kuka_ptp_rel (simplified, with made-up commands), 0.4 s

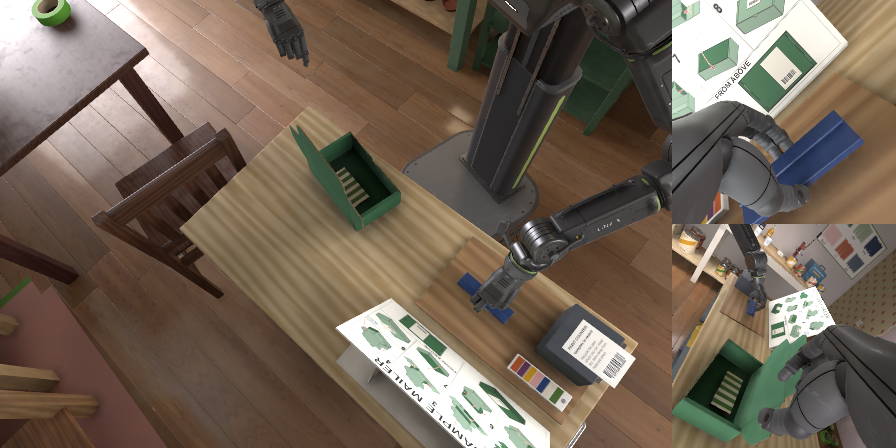R joints 61 62 -65 102 120 -61 -62, 467 -182 299, 1 24 -97, 5 97 24, 19, tips 13 18 104, 13 61 106, 5 36 62, -8 34 56, -18 33 50. L joints -24 52 -3 102 20 -37 41, 393 425 48, 5 1 -100, -98 -21 -5, 31, tips 12 -17 104, 20 -61 105, 5 -61 105, -8 -36 47, -18 -35 43. Torso joints 859. Base. Camera 703 516 1071, -11 -38 -92, -85 52 -11

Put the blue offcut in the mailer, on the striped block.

R: PTP_REL {A1 -0.05, A2 -0.02, A3 -0.01, A4 -0.05, A5 0.00, A6 0.02, A7 -0.07}
L: PTP_REL {A1 1.02, A2 0.17, A3 -0.96, A4 6.16, A5 -1.41, A6 -5.65, A7 1.40}
L: GRIP(16.0)
